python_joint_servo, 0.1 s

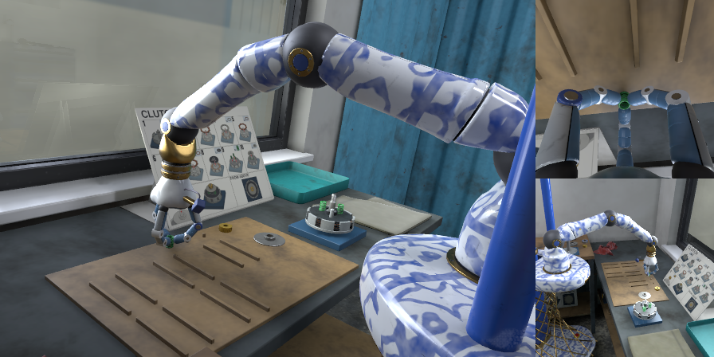R joints -48 69 -17 59 20 53 -53, 528 390 20, 1 1 -100, 11 99 1, 12, tips 0 -15 132, 11 7 132, -12 7 132. Torso joints 529. Base. Camera -345 534 426, 90 -36 -27, -33 -93 13
arm.servo_j([-0.836, 1.211, -0.290, 1.034, 0.341, 0.922, -0.932])
arm.gripper.move(0.012)
arm.move_thumb(0.000, -0.015, 0.132)
arm.move_index(0.011, 0.007, 0.132)
arm.move_middle(-0.012, 0.007, 0.132)
torso.move(0.529)
base.move(0.000, 0.000, 0.000)

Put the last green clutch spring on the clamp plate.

arm.gripper.move(0.000)
arm.move_thumb(0.000, -0.012, 0.130)
arm.move_index(0.006, 0.004, 0.129)
arm.move_middle(-0.008, 0.005, 0.130)
